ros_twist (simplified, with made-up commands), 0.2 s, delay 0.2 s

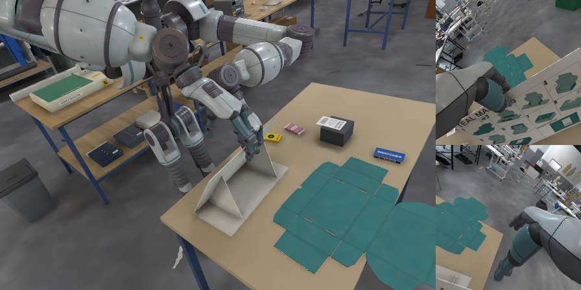R 638 -273 1258, 0 0 -100, 100 0 0, 119, tips 21 -14 152, 30 130 154, 6 130 155. L 508 -75 1054, -17 0 -98, -98 -3 17, 0, tips 22 -51 152, 30 -69 153, 5 -69 154. Base. Camera 1049 -662 1673, -61 52 -60, 73 67 -17

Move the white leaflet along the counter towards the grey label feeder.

right_twist: {linear: {x: 0.000, y: 0.000, z: 0.000}, angular: {x: 0.00, y: 0.00, z: 0.00}}
right_gripper: {position: 0.119}
right_thumb: {thumb_x: 0.000, thumb_y: 0.000, thumb_z: 0.000}
right_index: {index_x: 0.000, index_y: 0.000, index_z: 0.000}
right_middle: {middle_x: 0.000, middle_y: 0.000, middle_z: 0.000}
left_twist: {linear: {x: -0.102, y: 0.000, z: 0.047}, angular: {x: 0.00, y: 0.00, z: 0.00}}
left_gripper: {position: 0.000}
left_thumb: {thumb_x: 0.000, thumb_y: 0.000, thumb_z: 0.000}
left_index: {index_x: 0.000, index_y: 0.000, index_z: 0.000}
left_middle: {middle_x: 0.000, middle_y: 0.000, middle_z: 0.000}
cmd_vel: {linear: {x: 0.000, y: 0.000}, angular: {z: 0.00}}
